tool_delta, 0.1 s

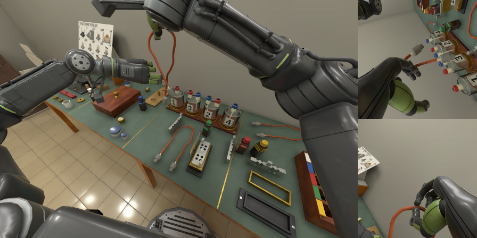R -71 66 454, -15 71 69, -15 -70 70, 0, tips 17 33 108, 20 51 108, 6 45 63, -10 43 56, -22 42 51. L -107 225 462, 38 44 82, -91 3 41, 54, tips 15 -12 124, 24 -81 125, 6 -81 126, -10 -40 66, -21 -39 60. Base. Head 13 45. Camera 510, 0 71 71, 100 0 0

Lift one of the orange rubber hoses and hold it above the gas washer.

R499499499500500500500t501507495i501492495m500500500r500500500l501500500 L500500500500500500501t500499500i500500500m500500499r500500500l501500499 B500500500 E499500
